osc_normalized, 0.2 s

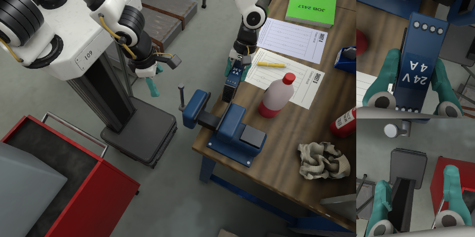R 370 -77 266, 15 7 -99, 41 -91 0, 72. L 551 120 173, 3 -37 -93, -100 -7 0, 39. Camera 631 -352 762, -26 36 -90, 87 49 -6

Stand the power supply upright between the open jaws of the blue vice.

[0.000, 0.000, 0.000, 0.000, 0.000, 0.000, -1.00, -0.038, -0.008, 0.096, 0.002, 0.001, -0.056, 0.20]
